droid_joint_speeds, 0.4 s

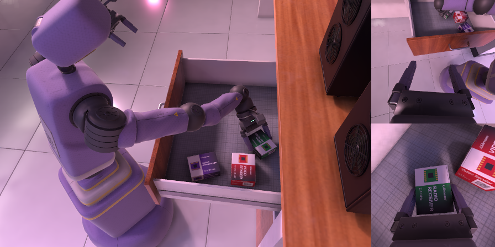R joints 77 18 -67 28 20 -92 -64, 484 -339 591, -14 -73 -66, -98 19 0, 68. L joints 31 61 17 127 109 -83 158, 353 173 833, 34 -73 -59, -91 -42 1, 68. Torso joints 114. Camera 46 -589 1405, 31 49 -82, 76 -64 -10

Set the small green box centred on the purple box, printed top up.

[-0.02, 0.05, 0.00, 0.11, 0.00, -0.04, 0.01, 0.06, 0.00, 0.00, 0.00, 0.00, 0.00, 0.00, 0.00, 0.00, 0.000]
